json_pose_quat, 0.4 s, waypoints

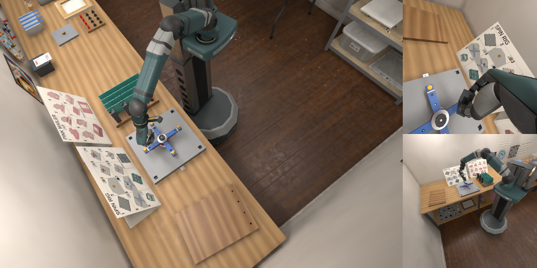R 212 -642 1020, -7 31 -95, 20 -93 -32, 13, tips 15 26 124, 15 64 125, 7 44 63. Base. Camera 777 -798 2100, -32 28 -90, 77 63 -8
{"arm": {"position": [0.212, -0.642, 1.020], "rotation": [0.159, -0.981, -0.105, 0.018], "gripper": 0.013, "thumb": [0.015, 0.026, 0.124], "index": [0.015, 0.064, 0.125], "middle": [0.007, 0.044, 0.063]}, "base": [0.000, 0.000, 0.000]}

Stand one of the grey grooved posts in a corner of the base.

{"arm": {"position": [0.277, -0.727, 1.010], "rotation": [0.061, -0.983, 0.096, -0.142], "gripper": 0.000, "thumb": [0.016, 0.039, 0.121], "index": [0.018, 0.051, 0.122], "middle": [0.007, 0.044, 0.062]}}
